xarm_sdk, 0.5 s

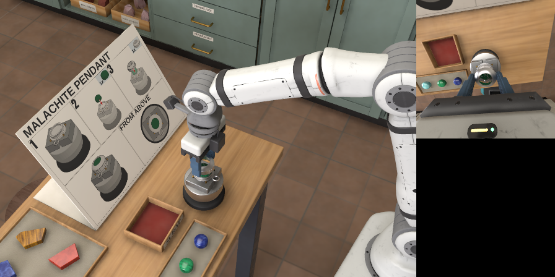R 528 141 127, 1 0 -100, 8 -100 0, 50. Camera 105 712 1039, 38 -53 -76, -81 -59 0
arm.set_servo_cartesian([528.5, 140.6, 126.6, 179.8, -0.5, 4.8])
arm.set_gripper_position(383)

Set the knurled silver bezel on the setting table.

arm.set_servo_cartesian([533.8, 74.4, 134.5, 179.7, -0.2, -3.2])
arm.set_gripper_position(307)
